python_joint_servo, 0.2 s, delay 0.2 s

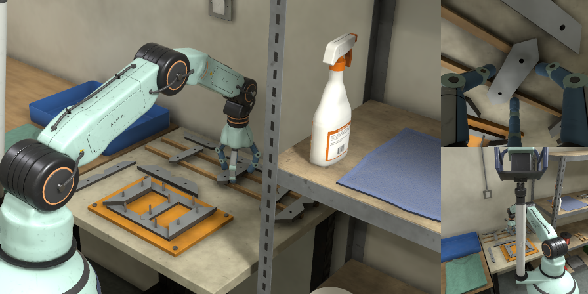R joints -25 58 57 -3 57 93, 577 287 31, -1 2 -100, 39 -92 -2, 69, tips 0 -40 147, 38 22 147, -38 22 146. Torso joints 273. Base. Camera -281 -1295 1059, 40 79 -47, 89 -45 1
arm.servo_j([-0.438, 1.017, 1.000, -0.048, 0.996, 1.628])
arm.gripper.move(0.069)
arm.move_thumb(0.000, -0.040, 0.147)
arm.move_index(0.038, 0.022, 0.147)
arm.move_middle(-0.038, 0.022, 0.146)
torso.move(0.273)
base.move(0.000, 0.000, 0.000)

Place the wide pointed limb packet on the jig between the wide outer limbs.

arm.servo_j([-0.438, 1.020, 1.000, -0.048, 0.992, 1.628])
arm.gripper.move(0.067)
arm.move_thumb(0.000, -0.034, 0.147)
